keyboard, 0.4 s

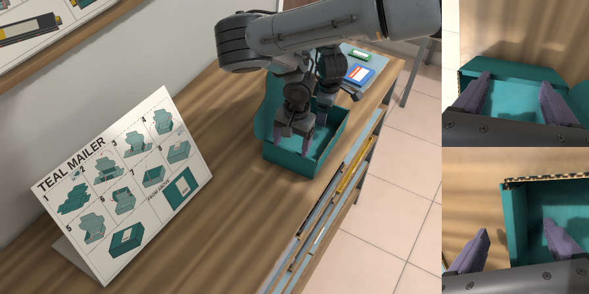R 321 988 1103, 8 98 18, -42 20 -89, 81. L 186 932 901, 0 100 0, -85 0 53, 74. Base. Camera 1872, -1 72 69, 100 1 0

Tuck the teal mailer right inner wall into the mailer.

R> a6 r18 w8 i7 q14 l3 z10
